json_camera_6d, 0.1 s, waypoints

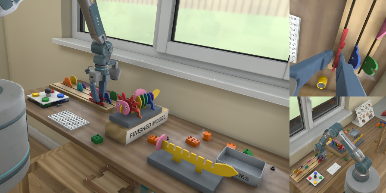R -217 14 1129, -10 93 36, 59 -24 78, 16. Base. Camera 481, 10 -93 -35
{"arm": {"position": [-0.217, 0.014, 1.129], "rotation": [-0.805, -0.282, 0.523, 0.586, -0.236, 0.775], "gripper": 0.016}, "base": [0.000, 0.000, 0.000]}

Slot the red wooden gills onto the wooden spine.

{"arm": {"position": [-0.217, 0.013, 1.129], "rotation": [-0.806, -0.284, 0.520, 0.584, -0.233, 0.778], "gripper": 0.016}, "base": [0.001, 0.000, 0.000]}
